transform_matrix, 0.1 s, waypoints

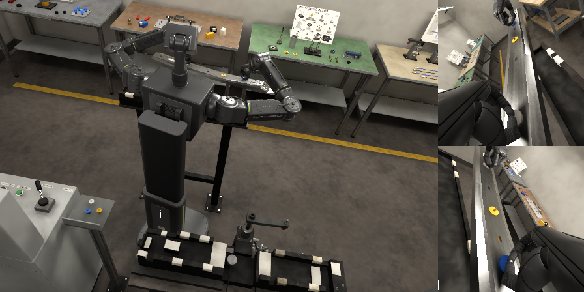R 494 -180 338, 0 0 -100, 64 77 0, 0, tips 14 33 90, 16 45 92, 5 38 53, -9 36 47, -18 35 43. L 496 173 320, 0 0 -100, -45 89 0, 0, tips 14 -33 91, 16 -46 92, 5 -38 52, -8 -36 47, -18 -35 43. Base. Camera -899 -448 1287, 66 16 -73, 35 -93 11
right matrix: -0.766 0.643 0.001 0.494 0.643 0.766 0.001 -0.180 0.000 0.001 -1.000 0.338; gripper: 0.000; thumb: 0.014 0.033 0.090; index: 0.016 0.045 0.092; middle: 0.005 0.038 0.053; ring: -0.009 0.036 0.047; little: -0.018 0.035 0.043
left matrix: -0.894 -0.449 -0.002 0.496 -0.449 0.894 -0.001 0.173 0.002 0.000 -1.000 0.320; gripper: 0.000; thumb: 0.014 -0.033 0.091; index: 0.016 -0.046 0.092; middle: 0.005 -0.038 0.052; ring: -0.008 -0.036 0.047; little: -0.018 -0.035 0.043
base: 0.000 0.000 0.000

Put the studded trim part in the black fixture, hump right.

right matrix: -0.766 0.643 -0.002 0.493 0.643 0.766 0.004 -0.180 0.004 0.002 -1.000 0.339; thumb: 0.019 0.054 0.074; index: 0.021 0.025 0.074; middle: 0.005 0.037 0.054; ring: -0.009 0.036 0.046; little: -0.018 0.034 0.043
left matrix: -0.889 -0.459 0.002 0.495 -0.459 0.889 0.000 0.173 -0.001 -0.001 -1.000 0.322; thumb: 0.019 -0.056 0.073; index: 0.021 -0.026 0.075; middle: 0.005 -0.037 0.053; ring: -0.009 -0.036 0.047; little: -0.018 -0.034 0.044
base: 0.006 -0.012 -0.113
